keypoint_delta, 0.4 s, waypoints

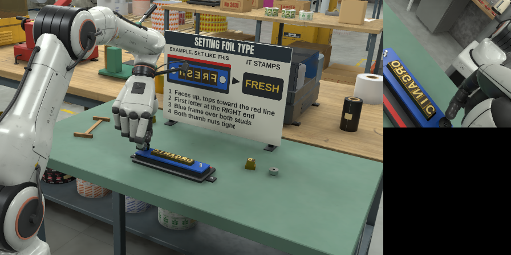R -111 513 1123, 1 100 1, -15 1 -99, 7, tips 25 46 154, 25 85 156, 9 63 92, -14 60 82, -31 59 74. Base. Camera 553, 2 37 93, 100 -4 0

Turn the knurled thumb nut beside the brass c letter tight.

R502503503509500486485500515t500508497i501492497m500501497r499502497l500500498 B500500500
